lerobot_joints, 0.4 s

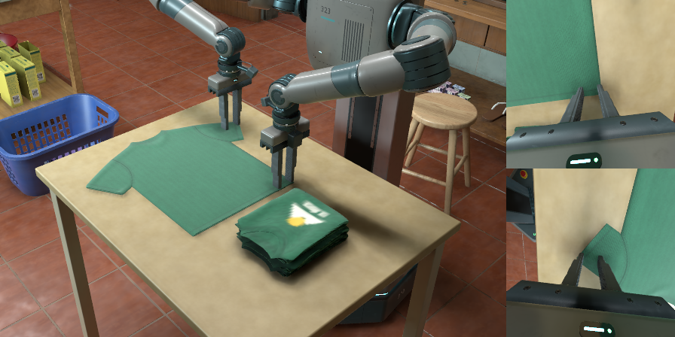R joints 106 43 -121 143 -99 69 15, 384 -201 14, 0 0 -100, 99 -12 0, 34. L joints 106 26 -119 118 -87 64 -10, 510 103 14, 0 0 -100, -99 13 0, 34. Torso joints 591. Base. Camera 1534 886 936, -62 -54 -57, -66 75 1
{"right_j1.pos": 105.9, "right_j2.pos": 43.3, "right_j3.pos": -121.0, "right_j4.pos": 142.7, "right_j5.pos": -99.0, "right_j6.pos": 69.1, "right_j7.pos": 15.1, "right_grip.pos": 27, "left_j1.pos": 106.0, "left_j2.pos": 26.4, "left_j3.pos": -119.4, "left_j4.pos": 117.5, "left_j5.pos": -87.2, "left_j6.pos": 64.0, "left_j7.pos": -10.5, "left_grip.pos": 26, "t1.pos": 590.8, "forward.pos": 0.0, "left.pos": 0.0, "turn_left.pos": 0.0}

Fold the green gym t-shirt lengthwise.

{"right_j1.pos": 105.7, "right_j2.pos": 43.4, "right_j3.pos": -121.0, "right_j4.pos": 141.9, "right_j5.pos": -98.8, "right_j6.pos": 68.9, "right_j7.pos": 14.2, "right_grip.pos": 24, "left_j1.pos": 105.7, "left_j2.pos": 26.3, "left_j3.pos": -119.4, "left_j4.pos": 116.6, "left_j5.pos": -86.8, "left_j6.pos": 64.1, "left_j7.pos": -11.4, "left_grip.pos": 24, "t1.pos": 590.0, "forward.pos": 0.0, "left.pos": 0.0, "turn_left.pos": 0.0}
